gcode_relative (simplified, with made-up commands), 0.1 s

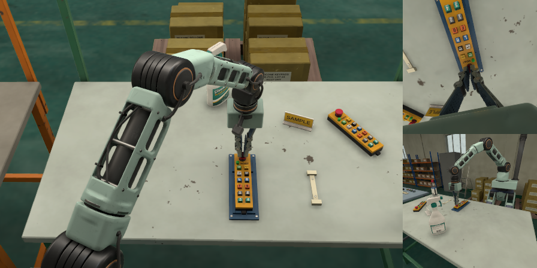R 548 -299 71, 0 0 -100, 0 100 0, 5. Base. Camera -329 -241 1085, 68 5 -73, 4 -100 -3

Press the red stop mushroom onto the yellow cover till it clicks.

G91 G1 X-0.1 Y0.1 Z10.5 A0.0 B0.0 C0.0 S45.2
